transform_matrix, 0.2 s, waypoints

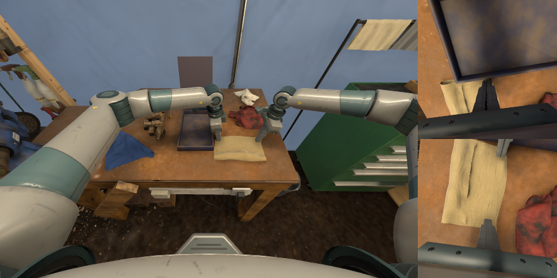R 611 -257 63, 1 14 -99, 100 -1 1, 0. L 621 -52 63, 1 -14 -99, 100 0 1, 2. Base. Head 0 50. Camera 133 -1 642, 64 0 -77, 0 -100 0
right matrix: 0.005 1.000 0.007 0.611 0.990 -0.006 0.140 -0.257 0.140 0.006 -0.990 0.063; gripper: 0.000
left matrix: 0.002 1.000 0.006 0.621 0.990 -0.001 -0.140 -0.052 -0.140 0.006 -0.990 0.063; gripper: 0.002
base: 0.000 0.000 0.000
head: 0.001 0.873

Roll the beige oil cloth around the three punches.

right matrix: 0.002 1.000 -0.001 0.610 0.991 -0.002 0.137 -0.257 0.137 -0.001 -0.991 0.063
left matrix: 0.000 1.000 0.002 0.620 0.990 0.000 -0.141 -0.051 -0.141 0.002 -0.990 0.059; gripper: 0.000
head: 0.004 0.873
